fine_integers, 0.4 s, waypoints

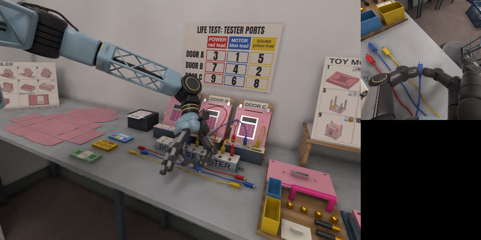R 587 318 55, -5 -67 -74, -99 -7 13, 6, tips 0 -17 158, 30 101 174, 0 12 160, -30 100 174. Base. Camera 375 -188 402, 27 90 -34, 96 -27 5
58671,31815,5470,18636,-16518,5812,585,0,-1666,15783,3034,10057,17400,0,1248,15988,-3034,10017,17397,0,0,0

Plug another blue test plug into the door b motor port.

60551,30798,14100,19420,-18977,3316,0,0,-815,15332,3034,9538,17624,0,-154,15187,-3034,9575,17619,-8,6,1
